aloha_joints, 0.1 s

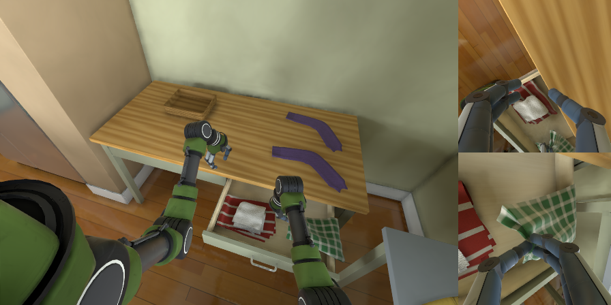R joints -23 22 74 7 -92 112, 564 -74 738, 4 -54 -84, 2 -84 54, 0, tips 0 -12 144, 12 1 145, -12 2 145. L joints 12 24 89 28 -79 139, 663 286 856, 6 -2 -100, 85 -52 6, 43, tips 0 31 145, 12 -29 146, -12 -30 147. Torso joints 560. Base. Head 21 47. Camera 109 30 1566, 64 24 -73, 36 -93 0
[0.205, 0.421, 1.557, 0.490, -1.387, 2.434, 0.34, 0.000, 0.031, 0.145, 0.012, -0.029, 0.146, -0.012, -0.030, 0.147, -0.410, 0.377, 1.298, 0.114, -1.606, 1.949, 0.00, 0.000, -0.012, 0.144, 0.012, 0.001, 0.145, -0.012, 0.002, 0.145, 0.560, 0.000, 0.000, 0.000, 0.364, 0.819]

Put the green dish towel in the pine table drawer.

[0.206, 0.421, 1.556, 0.491, -1.387, 2.434, 0.34, 0.000, 0.031, 0.145, 0.012, -0.030, 0.146, -0.012, -0.030, 0.147, -0.505, 0.448, 1.055, 0.071, -1.421, 2.036, 0.00, 0.000, 0.015, 0.128, 0.012, -0.020, 0.132, -0.012, -0.018, 0.133, 0.560, 0.000, 0.000, 0.000, 0.364, 0.821]
